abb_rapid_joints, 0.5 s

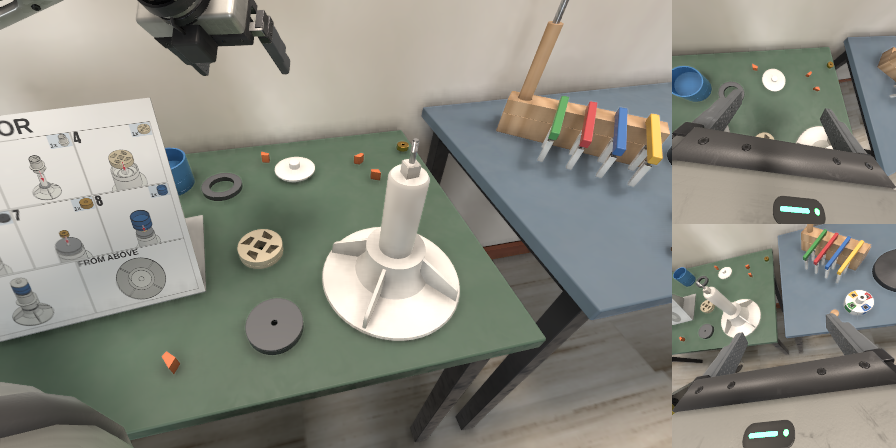R joints 49 62 2 116 -85 96 2, 420 -291 368, 59 49 -65, 64 -77 0, 110. L joints 102 73 -81 116 -109 80 57, 497 337 297, 66 7 -75, 21 -97 9, 110. Torso joints 285. Base. Head 23 45. Camera 115 32 461, 65 28 -71, 40 -92 0
T_ROB_R: MoveAbsJ [48.8,62.4,1.9,116.4,-85.1,96.0,1.5], vmax, fine, tool0;
T_ROB_R: g_MoveTo 110.0;
T_ROB_L: MoveAbsJ [102.4,73.2,-80.8,115.8,-108.6,79.8,56.7], vmax, fine, tool0;
T_ROB_L: g_MoveTo 110.0;
Set_torso [285.1];
Set_base [0.0,0.0,0.0];
Set_head [23.3,45.0];

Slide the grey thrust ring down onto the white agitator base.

T_ROB_R: MoveAbsJ [48.3,62.4,2.2,116.6,-85.1,95.9,1.4], vmax, fine, tool0;
T_ROB_L: MoveAbsJ [110.7,72.5,-90.7,114.7,-123.3,92.1,72.3], vmax, fine, tool0;
Set_torso [286.3];
